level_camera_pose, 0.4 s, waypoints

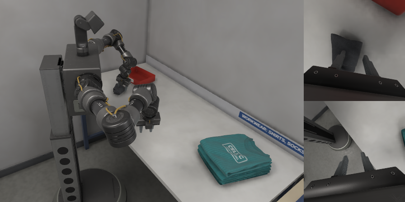R 13 775 956, -6 94 34, 98 0 18, 39. L -187 1004 1769, -14 94 32, 90 26 -36, 53. Base. Camera 1046, 3 53 84, 100 -6 0
R503694489494594534598500518039 L453751692486594532590526464053 B500500500

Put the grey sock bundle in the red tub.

L453756692487594533590525464053
